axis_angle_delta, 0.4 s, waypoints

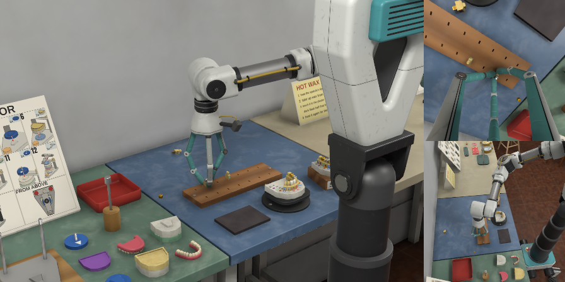R 546 -16 29, -1 0 -100, -3 100 0, 6, tips 0 -3 198, 12 5 199, -12 5 199. Base. Camera -753 878 869, 74 -52 -42, -58 -82 -1

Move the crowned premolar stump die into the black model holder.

position: 0.0 0.0 1.1; rotation: 0.13 0.12 0.98 0.3; gripper: 0.0; thumb: 0.0 0.3 -0.1; index: -1.0 -0.3 -0.3; middle: 1.1 -0.3 -0.3
base: 0.0 0.0 0.0
